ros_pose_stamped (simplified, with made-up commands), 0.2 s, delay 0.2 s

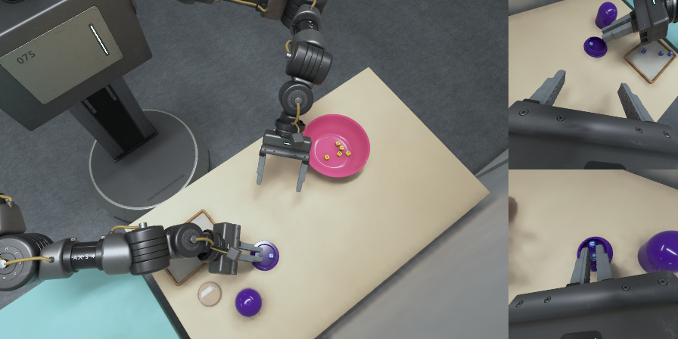R 689 82 54, 50 56 -66, 74 -67 -1, 11. L 594 228 108, 51 -59 -63, -76 -65 0, 86. Base. Camera 764 10 957, -26 21 -94, 62 79 1
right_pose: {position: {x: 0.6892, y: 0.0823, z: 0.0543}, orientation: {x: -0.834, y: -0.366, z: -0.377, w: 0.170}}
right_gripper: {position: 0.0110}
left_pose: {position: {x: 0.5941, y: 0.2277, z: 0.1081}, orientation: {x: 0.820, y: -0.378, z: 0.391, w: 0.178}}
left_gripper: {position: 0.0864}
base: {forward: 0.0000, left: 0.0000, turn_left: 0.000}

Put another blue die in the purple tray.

right_pose: {position: {x: 0.6992, y: 0.0984, z: 0.0462}, orientation: {x: -0.836, y: -0.358, z: -0.383, w: 0.164}}
right_gripper: {position: 0.0000}
left_pose: {position: {x: 0.5939, y: 0.2273, z: 0.1083}, orientation: {x: 0.820, y: -0.379, z: 0.391, w: 0.178}}
base: {forward: 0.0001, left: 0.0000, turn_left: 0.000}
